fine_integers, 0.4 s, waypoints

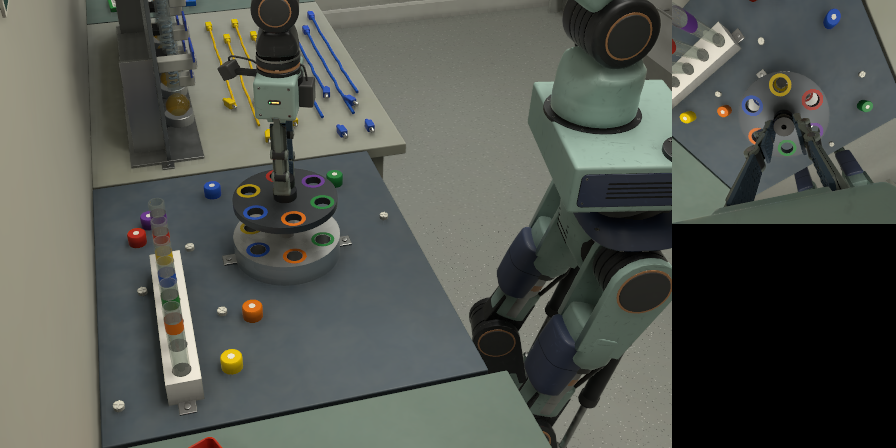R 516 47 153, 0 0 -100, -13 -99 0, 33. Camera 462 1125 853, -2 -80 -59, -100 3 -1
51611,4703,15339,-31334,2050,-18,3252

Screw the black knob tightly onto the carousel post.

51570,4910,15230,-27297,15495,53,0
